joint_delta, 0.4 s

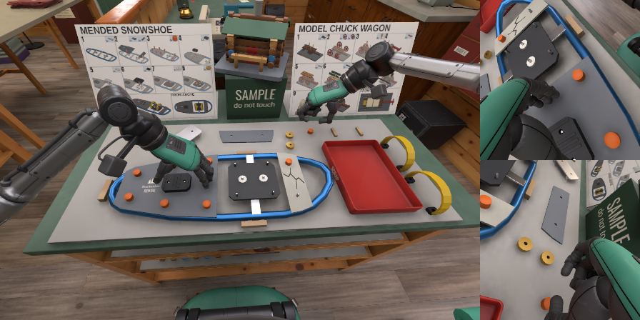R joints 102 48 -110 63 137 -63 -76, 594 -268 888, 0 -1 -100, 24 97 -1, 16, tips 17 25 106, 17 69 108, 6 43 74, -10 40 65, -22 40 57. L joints 46 43 -40 119 74 -92 -34, 398 119 882, 2 23 -97, -1 97 23, 96, tips 15 12 123, 21 -106 124, 4 -106 125, -13 -107 122, -28 -104 102. Torso joints 231. Base. Head -3 43. Camera 139 -4 1277, 63 -5 -78, -6 -100 1

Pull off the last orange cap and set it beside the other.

R591608469802422567650499t500500500i500501500m500500501r500500501l501500501 L509488477487480486506500t500500500m497479495 T499 B500500500
